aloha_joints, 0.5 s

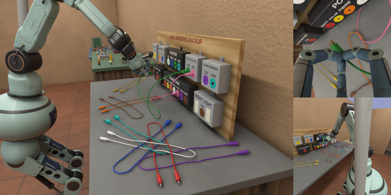R joints 22 20 107 -108 -38 -109, 558 -86 161, 58 35 -74, -64 -37 -67, 1, tips 0 -7 130, 9 4 133, -9 4 133. Torso joints 223. Base. Camera 302 -1107 424, 22 91 -35, 97 -25 -4
[0.384, 0.354, 1.876, -1.876, -0.655, -1.910, 0.01, 0.000, -0.007, 0.130, 0.009, 0.004, 0.133, -0.009, 0.004, 0.133, 0.223, 0.000, 0.000, 0.000]

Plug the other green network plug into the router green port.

[0.369, 0.300, 1.804, -1.951, -0.398, -1.417, 0.00, 0.000, -0.004, 0.128, -0.002, -0.001, 0.125, 0.001, -0.001, 0.125, 0.223, 0.000, 0.000, 0.000]
